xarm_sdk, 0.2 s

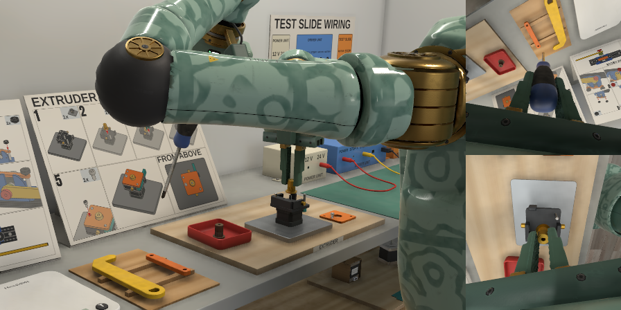R 485 -72 116, -1 -2 -100, -97 -24 2, 14. L 425 262 291, 38 0 -92, 56 79 24, 29. Base. Camera -304 951 450, 66 -71 -22, -73 -69 4
right.set_servo_cartesian([485.3, -72.0, 116.1, 179.1, -0.7, -76.0])
right.set_gripper_position(111)
left.set_servo_cartesian([425.4, 261.6, 290.7, 165.6, 17.4, 140.1])
left.set_gripper_position(223)
base.move(0.0, 0.0, 0.0)

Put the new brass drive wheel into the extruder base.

right.set_servo_cartesian([484.7, -71.5, 113.5, 179.1, -0.2, -76.0])
right.set_gripper_position(0)
left.set_servo_cartesian([425.3, 261.6, 291.0, 165.6, 17.4, 140.1])
left.set_gripper_position(0)
base.move(0.0, -0.1, 0.0)
